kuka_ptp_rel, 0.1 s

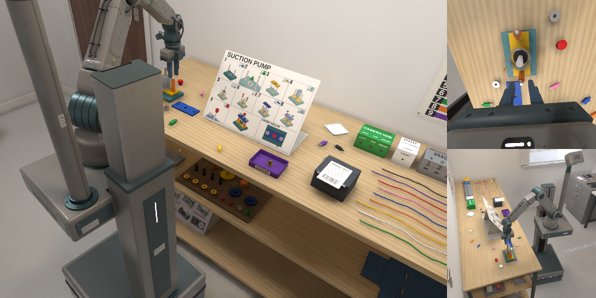R joints 64 33 -4 94 3 53 -75, 276 -497 126, 0 1 -100, 10 -99 -1, 28. Torso joints 503. Base. Camera -739 370 751, 49 -62 -62, -75 -66 7

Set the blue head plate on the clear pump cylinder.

PTP_REL {A1 1.28, A2 -0.77, A3 -0.14, A4 2.40, A5 0.09, A6 -1.57, A7 -1.55}
